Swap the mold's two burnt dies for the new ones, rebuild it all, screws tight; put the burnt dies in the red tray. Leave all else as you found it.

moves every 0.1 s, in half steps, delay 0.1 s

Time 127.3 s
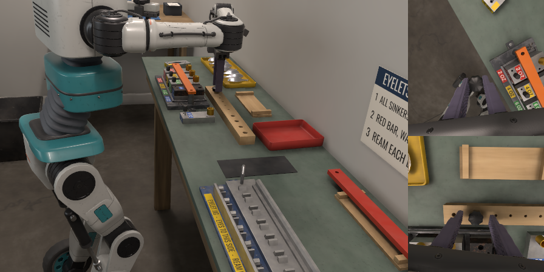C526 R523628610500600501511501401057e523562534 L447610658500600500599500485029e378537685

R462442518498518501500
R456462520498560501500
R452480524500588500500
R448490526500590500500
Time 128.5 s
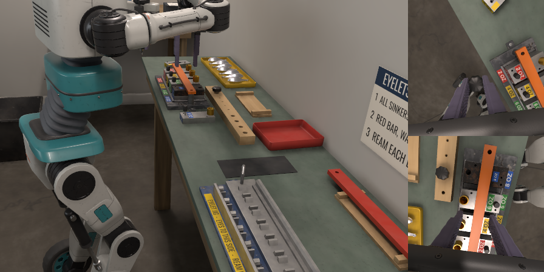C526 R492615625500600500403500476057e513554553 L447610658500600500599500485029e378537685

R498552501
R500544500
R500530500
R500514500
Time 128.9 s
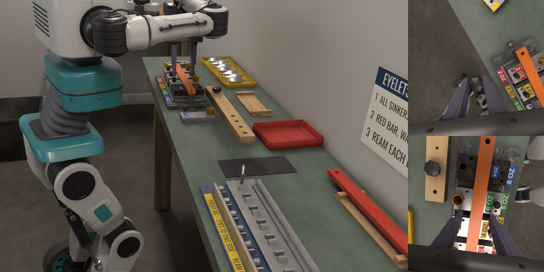C526 R490625625500600500403500476057e513559554 L447610658500600500599500485029e378537685

hold
hold
R500498500500500500460
R500498500500500500460
R500500500500500500460
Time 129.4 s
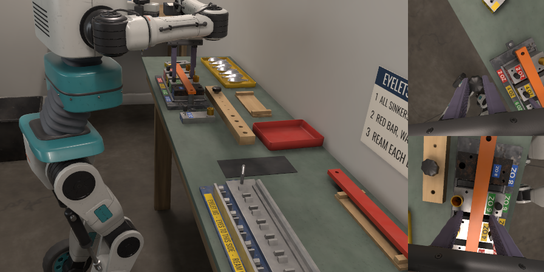C526 R490627625500600500403500476057e513560554 L447610658500600500599500485029e378537685

R500500500500500500460
R500500500500500500473
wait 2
R500494500
R500486500
R502466499
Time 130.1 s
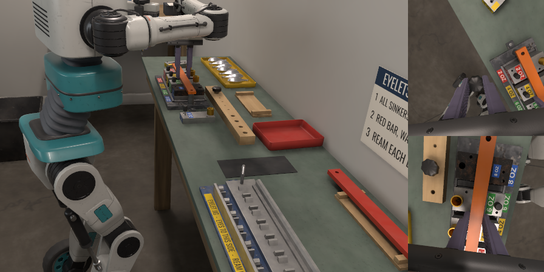C526 R490627625500600500403500476028e513560554 L447610658500600500599500485029e378537685

R503450497 L498498501
R522448480
R546458459 L504500498
R573474437 L527500487500506500500
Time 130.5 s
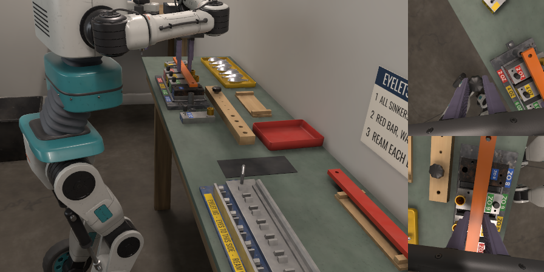C526 R492618624500600500403500476028e514556552 L447609658500600500599500485029e377537685

R592486420 L556500472500512500500
R601494410 L584502458500518500500
R602496407 L606502447502522499500
R602496407 L615502443501524497500e625476463
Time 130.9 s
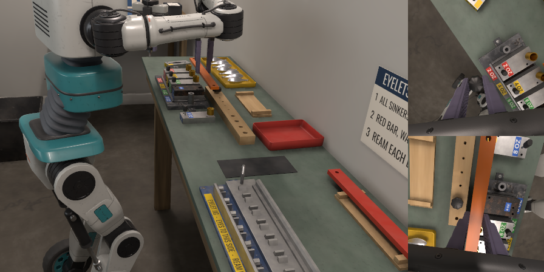C526 R511615607500600500403500476028e523556533 L459610653499600500597501477029e391533684

R603494409 L617502443499524498500e620486454
R601494410 L617500443499524498500
R601496410 L615502443499524498500
R601496410e497498432 L616502445498524496500
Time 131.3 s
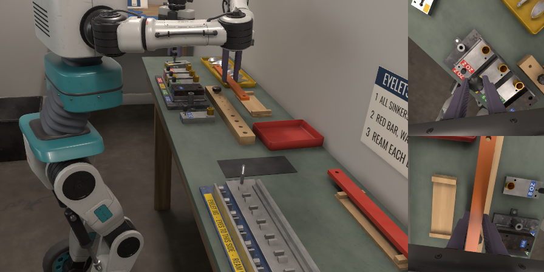C526 R535615586500600500403500476028e526557512 L485610640499600500591501459029e419530673

R599494411e494496440 L616504445500526496500
R584494426e494500455 L605510450501526497500
R563496443e496498474 L590520456501522497500
R533496471 L564534471500512496500
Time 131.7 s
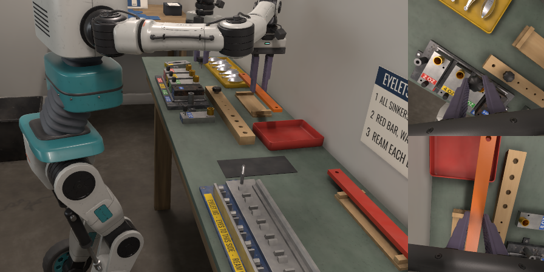C526 R556615567500600500403500476028e526557499 L509612627499600500582501442029e442535657

R510494492 L537544485499504498500
L518550497
L504556500
L498538501
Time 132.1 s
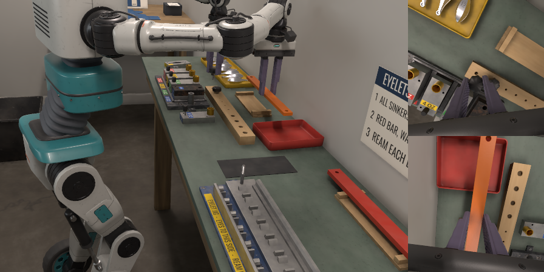C526 R560615563500600500403500476028e525557497 L519621623499600500578500438029e450544649

L498512501
hold
R498494501
hold
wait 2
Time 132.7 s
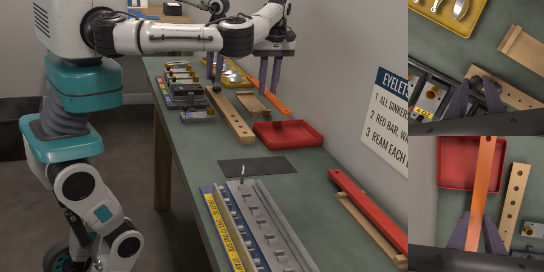C526 R560615563500600500403500476028e525557498 L519626623500600500578500438029e450546650

R498494501 L498498501
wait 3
R500494500 L499468498
L500436496500504500500
L503430486500522500500
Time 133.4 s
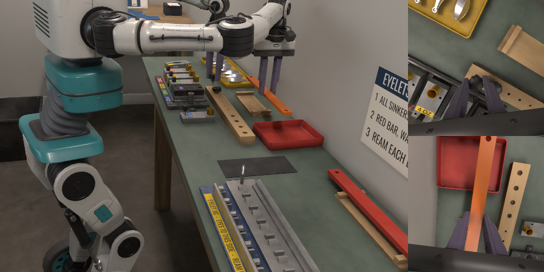C526 R560615564500600500403500476028e525557498 L519623623500600500578500438029e450544650

L503444477500542500500
L506470472500554500500
L507498471500558500500
L506532474500546500500
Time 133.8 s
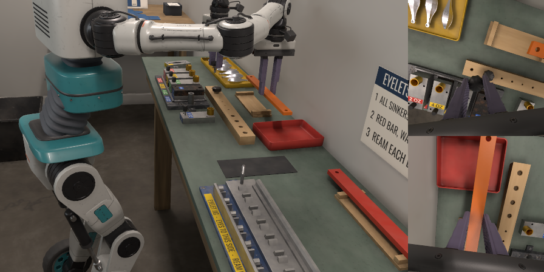C526 R560615564500600500403500476028e525557498 L520611618500600500558500419029e450540646

L505554481499528498500
L501564491499514498500
L498558496
L498534501
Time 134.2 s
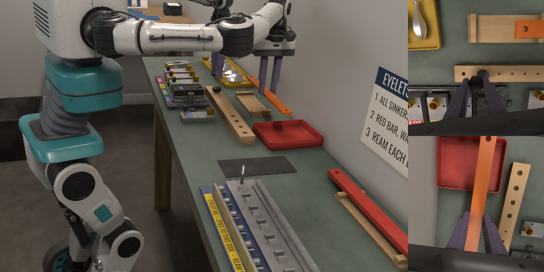C526 R560615564500600500403500476028e525557498 L521622614500600500536500407029e453546645

L499512498
L499500498
hold
L499494498
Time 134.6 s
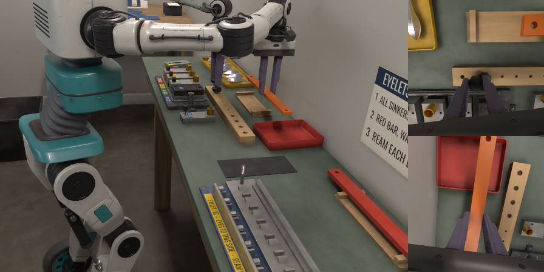C526 R560615564500600500403500476028e525557498 L521626614500600500536500407029e453548645

L499468498
L500442500e496468495
L498434510e491462499
L493442520
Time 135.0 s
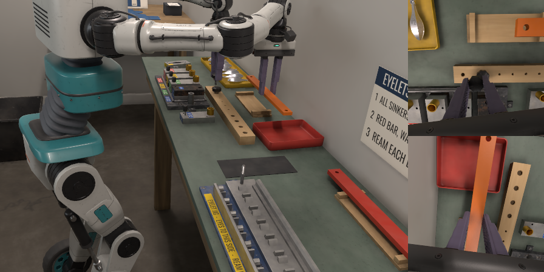C526 R560615564500600500403500476028e525557498 L521620614500600500536500407029e453545645

L491466530
L490496534
L493530529
L495554519
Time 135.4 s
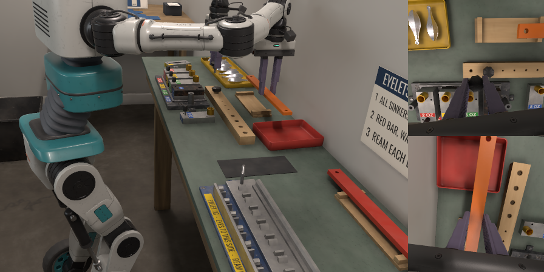C526 R560615564500600500403500476028e525556498 L520612620500600500536500407029e450540648

L498564510
L499558503
L500534500
hold
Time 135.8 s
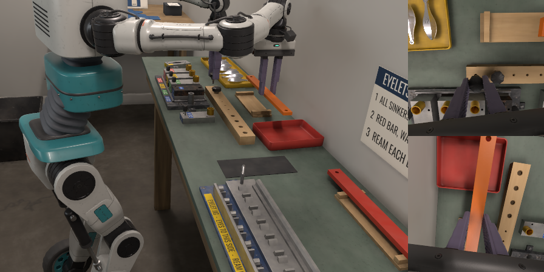C526 R560615564500600500403500476028e525556498 L519625622500600500536500407029e450547650

hold
hold
L498502501
L498506501
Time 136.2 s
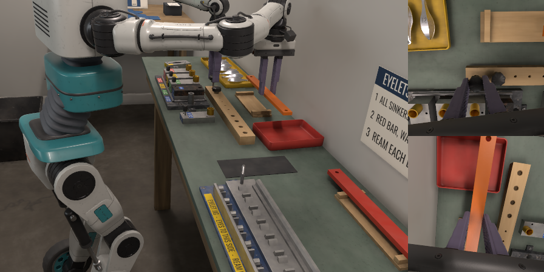C526 R560615564500600500403500476028e525556498 L519626622500600500536500407029e450547650

L498510501
L500510500
L500510500
L497512499
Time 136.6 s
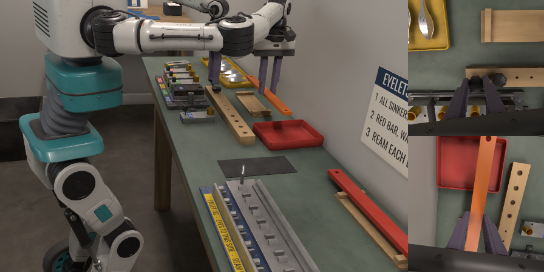C526 R560615564500600500403500476028e525556498 L519629623500600500536500407029e450548651

L497512499
L500510500
L500510500
L500510500
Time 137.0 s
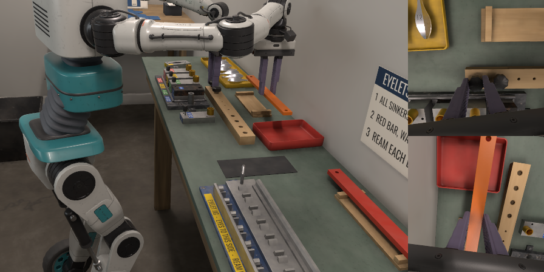C526 R560615564500600500403500476028e525556498 L519631623500600500536500407029e451550651

L500510500
hold
hold
L498502501500502500510
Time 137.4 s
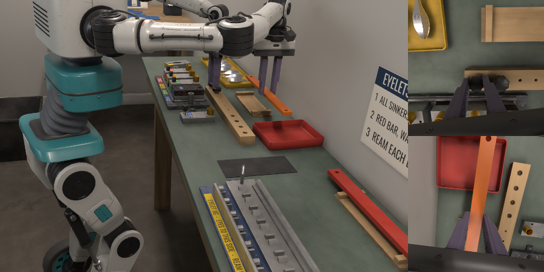C526 R560615564500600500403500476028e525556498 L519633622500600500536500407029e451551651

hold
hold
hold
R499494503 L498498501
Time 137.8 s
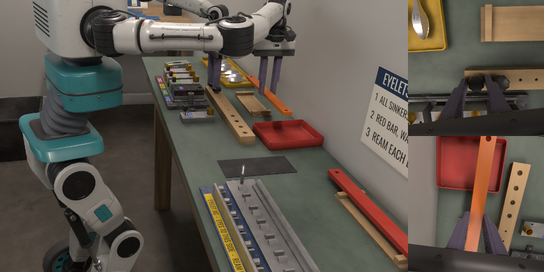C526 R560615564500600500403500476028e525556498 L519633623500600500535500406039e451551651

R496498521 L497474499
R492502549 L498444501
R489506567 L487432505
R489506576 L468436511
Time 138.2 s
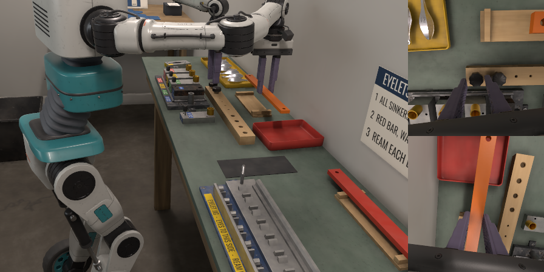C526 R559616571500600499403500476028e526557502 L519625623500600500535500406039e450548651

R488506581 L441450520500504500500
R486508582 L415468529500512500500
R486510580 L402488535499516503500
R489514576 L398502536499516503500e425482564
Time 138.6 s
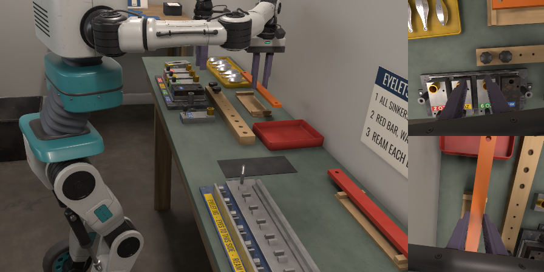C526 R557619589500600499403500476028e526557519 L504616628501600500530500405039e440539661

R492518564 L419512529501512502500
R493520546 L447520518
R497512523 L471516508
L490506502
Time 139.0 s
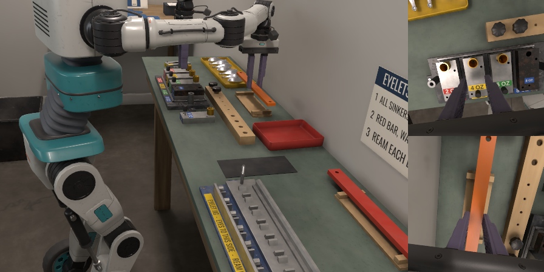C526 R555624601500600499403500476028e523559533 L489619634500600500523500403039e427537672

hold
hold
R500494500
hold
R500500500
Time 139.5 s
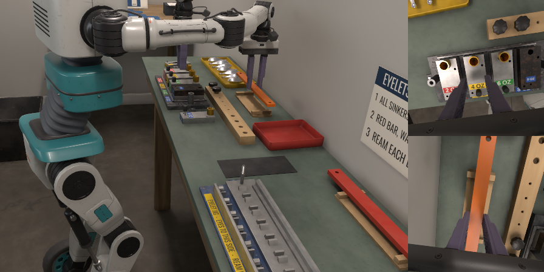C526 R555625601500600500403500476028e523560533 L488619634500600500523500403039e426537673

R500516500
R501532497
R501540497
R499538498
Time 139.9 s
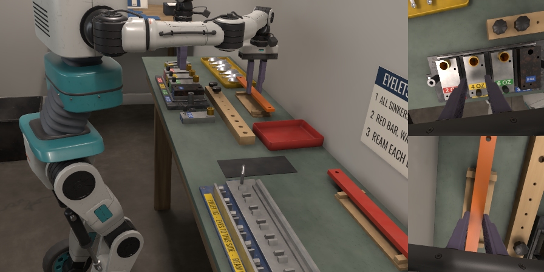C526 R555630601500600500403500476028e523562533 L488619634500600500523500403039e426538673

R498524501
R500510500
R500500500
hold
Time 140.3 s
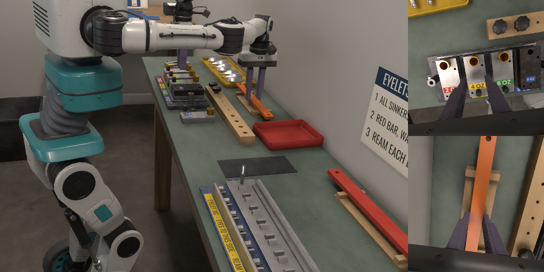C526 R555636601500600500403500476028e523565533 L488619634500600500523500403039e426537673

hold
L500500500500500500518
hold
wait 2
L499506498
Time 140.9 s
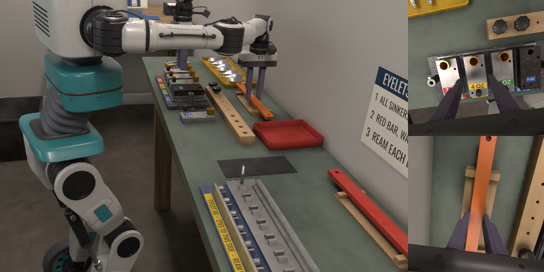C526 R555636601500600500403500476028e523565533 L488619634500600500523500403057e426538673

L499520498
L499534498
L498542501
L498544501
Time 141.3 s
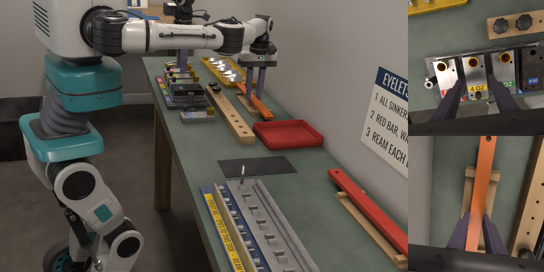C526 R555636601500600500403500476028e523565533 L488623633500600500523500403057e427539673

L500534500
L499522498
L500510500
hold
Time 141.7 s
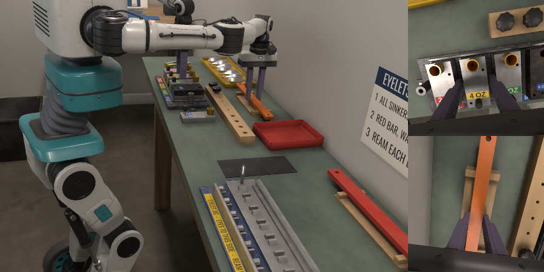C526 R555636601500600500403500476028e523565533 L488631633500600500523500403057e428543673

hold
R500496500
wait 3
R500496500500500500529 L500500500498500501460
R500500500 L500500500498500501460
L500500500500500500460
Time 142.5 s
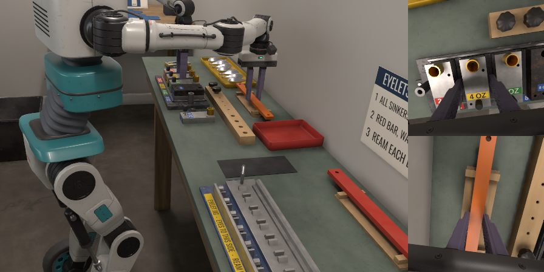C526 R555636601500600500403500476028e523565533 L488631633499600499523500403057e428544674

hold
L500500500500502500490
L500478500500500500490
L500446500500500500490
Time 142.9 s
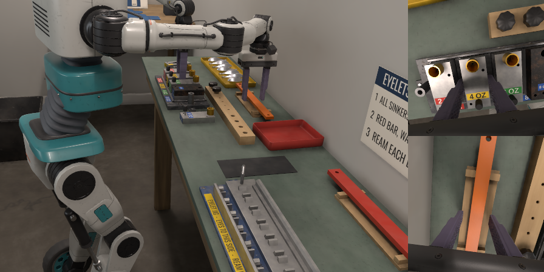C526 R555636601500600500403500476057e523565534 L488631633499600499523499403050e428544674

R497480499 L500426500
R496448500 L500424500
R483430507 L504438520
R462430518 L509460548
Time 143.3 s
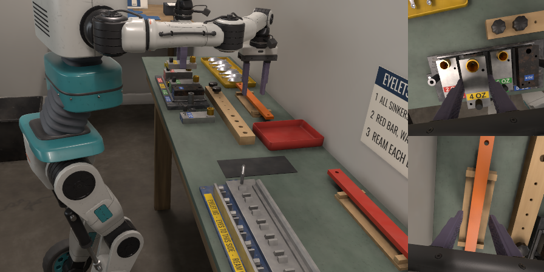C526 R554628601500600500403500476057e523563533 L488616634499600499523499403050e426538673

R441444529500474500500 L517478582
R423464539500436500500 L523488612
R406482546500416500500 L526494630
R388492553499412503500 L526498634
